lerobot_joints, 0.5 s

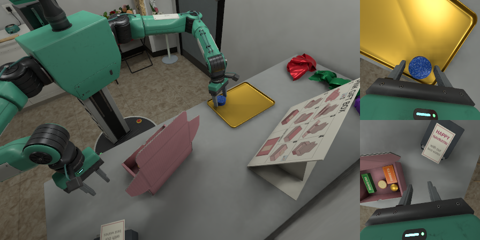R joints 79 56 -67 109 -99 99 -129, 584 -301 180, 18 0 -98, -2 -100 -1, 41. L joints 75 60 -85 100 73 -74 41, 620 366 23, 21 0 -98, -1 -100 0, 77. Torso joints 546. Base. Camera 933 -253 695, -46 44 -77, 77 63 -9
{"right_j1.pos": 79.3, "right_j2.pos": 55.9, "right_j3.pos": -66.9, "right_j4.pos": 109.2, "right_j5.pos": -99.3, "right_j6.pos": 98.6, "right_j7.pos": -128.7, "right_grip.pos": 37, "left_j1.pos": 75.0, "left_j2.pos": 60.2, "left_j3.pos": -84.7, "left_j4.pos": 100.1, "left_j5.pos": 73.1, "left_j6.pos": -74.4, "left_j7.pos": 41.1, "left_grip.pos": 70, "t1.pos": 546.5, "forward.pos": 0.0, "left.pos": 0.0, "turn_left.pos": 0.0}

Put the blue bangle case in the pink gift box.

{"right_j1.pos": 79.3, "right_j2.pos": 55.8, "right_j3.pos": -66.9, "right_j4.pos": 109.2, "right_j5.pos": -99.3, "right_j6.pos": 98.6, "right_j7.pos": -128.7, "right_grip.pos": 37, "left_j1.pos": 75.0, "left_j2.pos": 60.2, "left_j3.pos": -84.7, "left_j4.pos": 100.1, "left_j5.pos": 73.1, "left_j6.pos": -74.5, "left_j7.pos": 41.1, "left_grip.pos": 51, "t1.pos": 546.5, "forward.pos": 0.1, "left.pos": 0.1, "turn_left.pos": 0.0}
